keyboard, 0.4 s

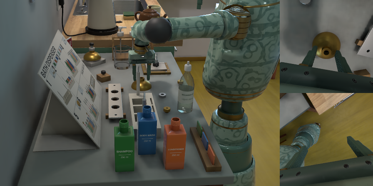R 334 389 1949, -1 100 0, 22 0 98, 110. L 14 606 1425, 1 100 0, -99 0 -12, 49. Base. Camera 651, 0 43 90, 100 -1 0

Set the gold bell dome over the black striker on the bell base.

L> x40
